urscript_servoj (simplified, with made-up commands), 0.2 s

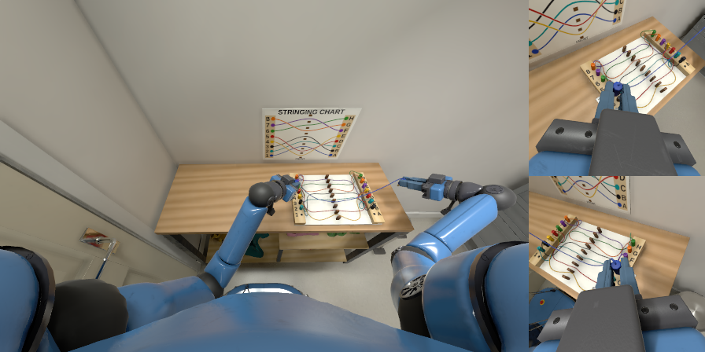R joints 59 33 80 58 -106 -73, 507 -567 1022, 66 48 -57, 58 -81 0, 14. L joints -36 8 119 8 -73 -8, 502 -124 1021, 57 -58 -58, -71 -70 0, 14. Torso joints 679. Base. Camera 104 -1 1597, 60 -1 -80, -1 -100 0
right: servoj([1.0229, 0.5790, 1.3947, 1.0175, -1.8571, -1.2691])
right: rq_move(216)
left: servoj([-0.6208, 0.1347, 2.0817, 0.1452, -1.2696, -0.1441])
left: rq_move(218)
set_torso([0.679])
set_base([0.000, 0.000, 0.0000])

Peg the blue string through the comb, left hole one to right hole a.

right: servoj([1.0015, 0.5115, 1.3920, 1.0031, -1.8170, -1.3317])
right: rq_move(255)
left: servoj([-0.6457, 0.1243, 1.9739, 0.1644, -1.1522, -0.1709])
left: rq_move(255)
set_base([0.000, 0.000, -0.0002])
